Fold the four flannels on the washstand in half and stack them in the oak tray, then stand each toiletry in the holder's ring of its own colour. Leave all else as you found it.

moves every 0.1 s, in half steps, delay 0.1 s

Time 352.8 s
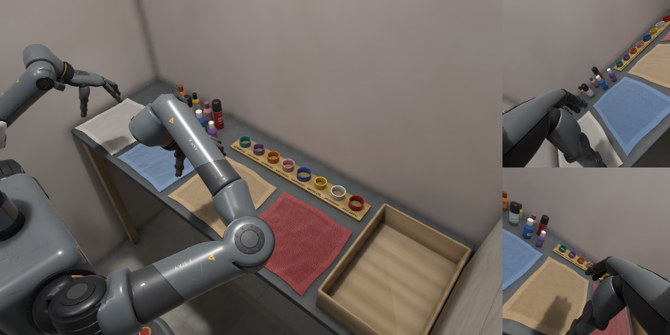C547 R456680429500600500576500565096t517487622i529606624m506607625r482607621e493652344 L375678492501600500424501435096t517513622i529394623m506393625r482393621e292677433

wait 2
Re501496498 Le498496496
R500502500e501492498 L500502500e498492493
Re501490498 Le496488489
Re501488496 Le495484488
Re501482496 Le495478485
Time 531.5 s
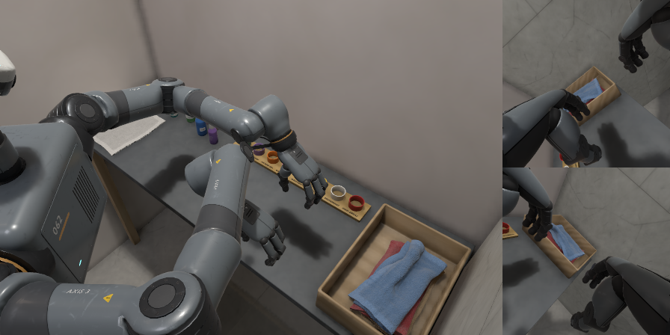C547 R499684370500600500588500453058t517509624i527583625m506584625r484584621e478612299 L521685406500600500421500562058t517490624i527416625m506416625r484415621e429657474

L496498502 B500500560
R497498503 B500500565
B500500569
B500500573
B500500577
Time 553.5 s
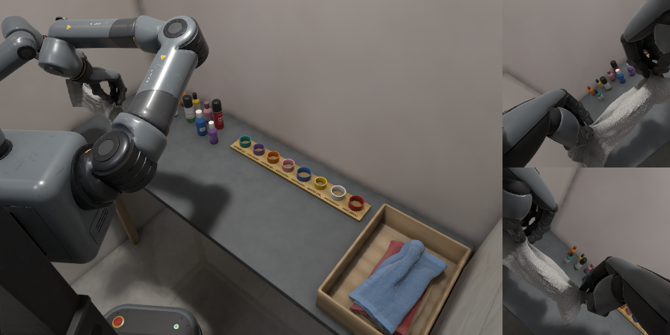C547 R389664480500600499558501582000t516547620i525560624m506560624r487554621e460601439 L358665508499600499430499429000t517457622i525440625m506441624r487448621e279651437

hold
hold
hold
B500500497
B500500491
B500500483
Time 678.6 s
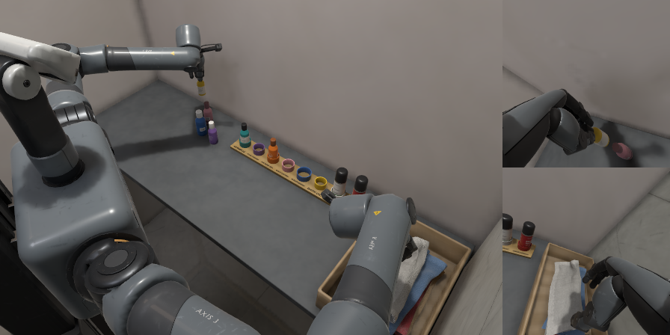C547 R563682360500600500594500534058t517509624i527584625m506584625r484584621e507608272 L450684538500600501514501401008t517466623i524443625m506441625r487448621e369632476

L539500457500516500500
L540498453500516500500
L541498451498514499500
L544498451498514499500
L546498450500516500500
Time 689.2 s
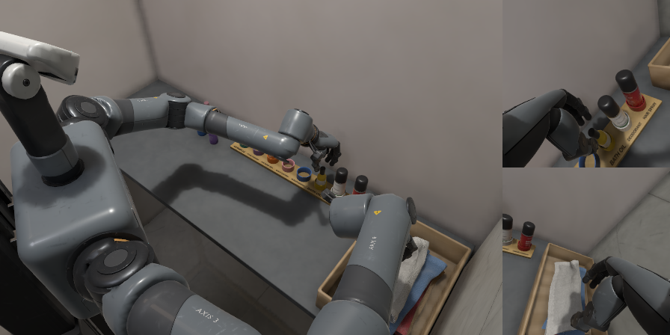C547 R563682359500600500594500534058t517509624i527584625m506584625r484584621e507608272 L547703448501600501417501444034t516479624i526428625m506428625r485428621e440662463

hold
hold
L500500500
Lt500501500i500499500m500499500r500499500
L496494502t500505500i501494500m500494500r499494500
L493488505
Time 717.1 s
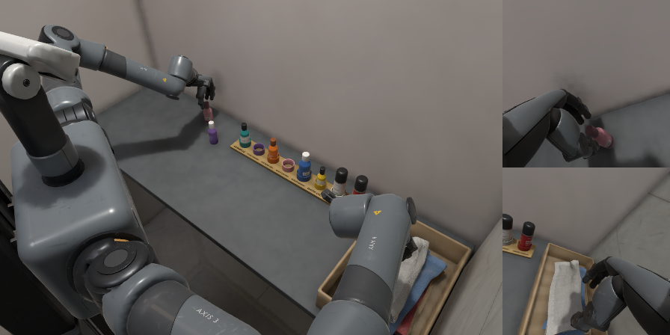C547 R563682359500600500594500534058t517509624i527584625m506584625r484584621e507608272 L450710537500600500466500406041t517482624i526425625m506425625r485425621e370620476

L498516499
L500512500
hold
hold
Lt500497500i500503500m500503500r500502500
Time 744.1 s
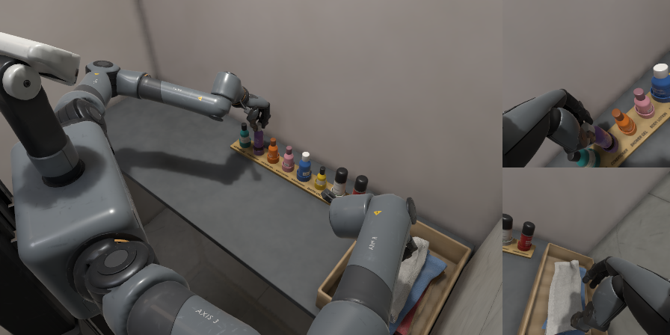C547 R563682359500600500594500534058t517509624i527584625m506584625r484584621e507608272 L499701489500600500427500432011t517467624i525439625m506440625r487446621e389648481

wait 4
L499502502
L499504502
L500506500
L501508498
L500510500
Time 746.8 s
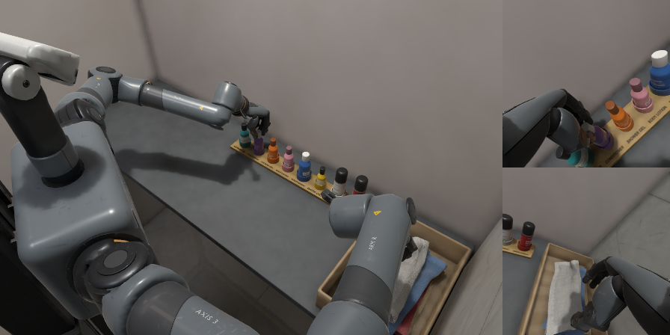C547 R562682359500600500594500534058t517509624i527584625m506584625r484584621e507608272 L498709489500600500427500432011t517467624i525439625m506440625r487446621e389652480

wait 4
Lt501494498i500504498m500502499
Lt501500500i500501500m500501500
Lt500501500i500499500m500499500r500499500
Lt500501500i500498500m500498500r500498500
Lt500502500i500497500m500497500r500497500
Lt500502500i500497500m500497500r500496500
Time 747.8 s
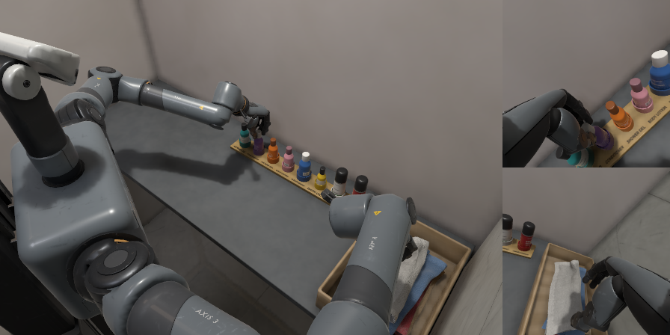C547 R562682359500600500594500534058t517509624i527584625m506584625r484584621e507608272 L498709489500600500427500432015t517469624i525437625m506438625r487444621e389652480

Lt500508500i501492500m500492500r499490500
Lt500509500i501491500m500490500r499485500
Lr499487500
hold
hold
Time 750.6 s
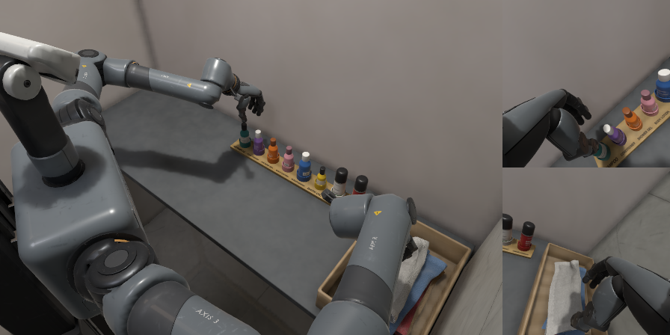C547 R563682360500600500594500534058t517509624i527584625m506584625r484584621e507608272 L490689492501600500427500432039t517481624i526425625m506425625r485425621e381636481

L460476513500504500500t500501500i500499500m500499500r500499500
L457478513500504500500t500507500i501494500m500494500r499494500
L456482515500504500500t500501500i500499500m500499500r500499500
L455484516499504502500t500506500i501494500m500494500r499494500
L454484514499504502500t500501500i500499500m500499500r500499500
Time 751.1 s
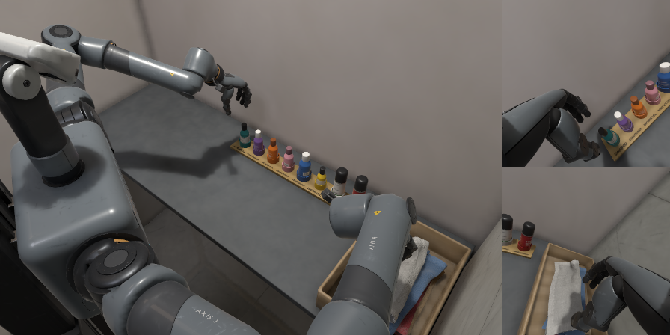C547 R562682360500600500594500534058t517509624i527584625m506584625r484584621e507608272 L479685496500600500424500435049t517486624i527421625m506420625r484420621e372613475

L454484514500504500500t500506500i501494500m500494500r499494500e501378446
L453488515500504500500t500502500i500498500m500498500r500498500
L452488517500504500500t500507500i501493500m500493500r499493500
L450490518499504502500t500502500i500498500m500498500r500498500
L452490517500506500500t500507500i501493500m500493500r499493500
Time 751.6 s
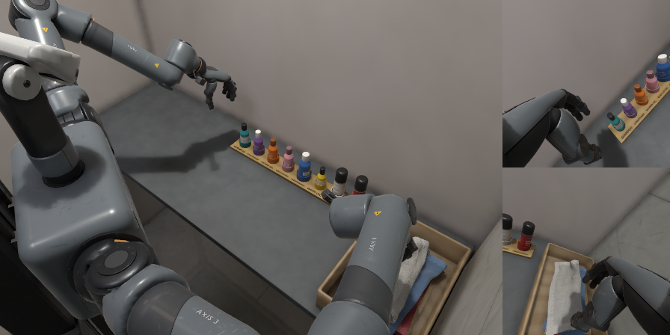C547 R563682359500600500594500534058t517509624i527584625m506584625r484584621e507608272 L466681500500600500422500438063t517492624i527413625m506413625r484413621e372588461

L453492515500506500500t500504500i500497500m500497500r500497500
L454492514499506502500t500509500i501492500m500492500r499492500e496468465
L454492514499506502500t500504500i500497500m500496500r500496500e495476469
L454492514500508500500t500508500i501492500m500492500r499492500e493478471
L451494514502508501500t500504500i500496500m500495500r500496500e495482472
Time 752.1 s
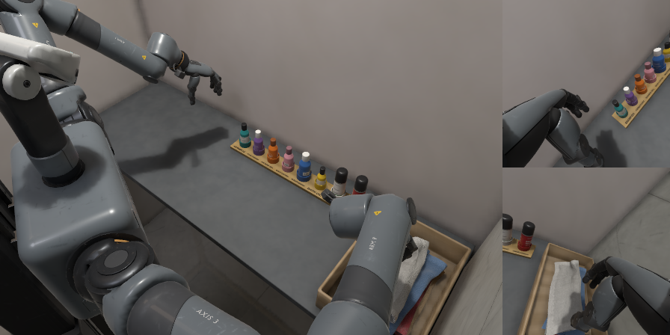C547 R563682359500600500594500534058t517509624i527584625m506584625r484584621e507608272 L454679504501600500418500443079t516501624i528406625m506406625r483405621e370580451

L450494515502506501500t500509499i501494500m500491500r499492500e484492479
L454494514499506502500t501509497i501491498m500490499r499490500e466508487
L458496512499506502500t501508498e460518492
L463498510499506502500
L467498511
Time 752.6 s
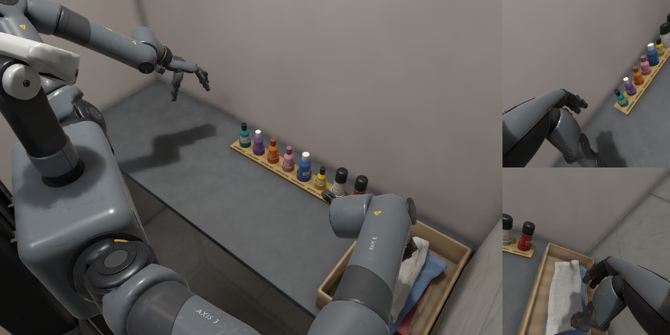C547 R562682360500600500594500534058t517509624i527584625m506584625r484584621e507608272 L441677508501600500415500447096t517513622i529394623m506393624r482393621e362582447

L474498506500504500500
L480500504502504501500
L486500504
L490500502499502502500
L497500500
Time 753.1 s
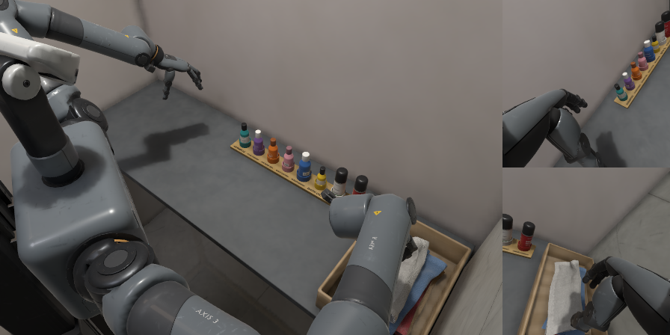C547 R563682359500600500594500534058t517509624i527584625m506584625r484584621e507608272 L436677509500600500414500449096t517513622i529394623m506393624r482393621e358584446

hold
hold
hold
hold
hold
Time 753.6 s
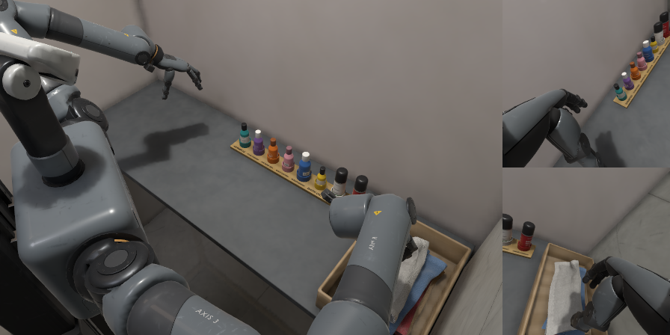C547 R563682359500600500594500534058t517509624i527584625m506584625r484584621e507608272 L437677509500600500414500450096t517513622i529394623m506393624r482393621e358584446

hold
hold
hold
hold
hold
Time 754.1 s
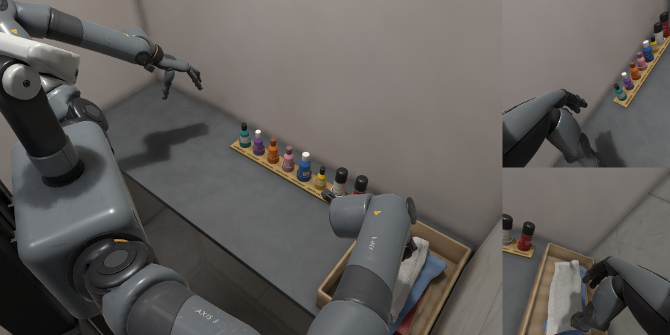C547 R562682360500600500594500534058t517509624i527584625m506584625r484584621e507608272 L437677509500600500414500450096t517513622i529394623m506393624r482393621e358584446

done
